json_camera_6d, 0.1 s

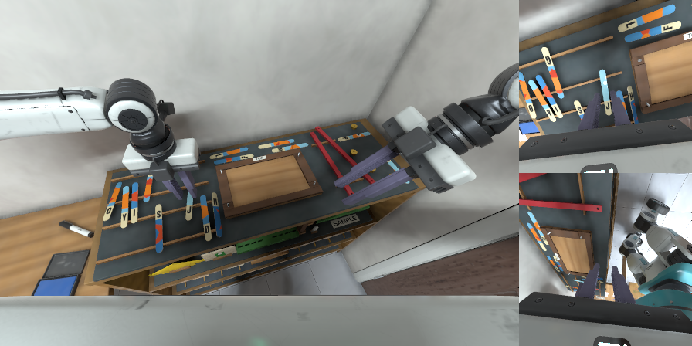R 175 36 391, -55 53 65, 18 83 -52, 30. L -188 51 500, 0 58 81, 99 -11 8, 24. Base. Head 0 54. Camera 488, 0 -58 -81
{"right": {"position": [0.175, 0.036, 0.391], "rotation": [0.816, 0.166, 0.554, 0.183, 0.835, -0.519], "gripper": 0.030}, "left": {"position": [-0.188, 0.051, 0.500], "rotation": [-0.139, -0.807, 0.574, 0.990, -0.114, 0.080], "gripper": 0.024}, "base": [0.000, 0.000, 0.000], "head": [-0.001, 0.947]}

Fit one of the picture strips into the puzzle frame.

{"right": {"position": [0.162, 0.039, 0.389], "rotation": [0.838, 0.097, 0.536, 0.241, 0.816, -0.525], "gripper": 0.030}, "left": {"position": [-0.188, 0.051, 0.501], "rotation": [-0.139, -0.806, 0.575, 0.990, -0.114, 0.079], "gripper": 0.024}, "base": [0.000, 0.000, 0.000], "head": [-0.003, 0.946]}
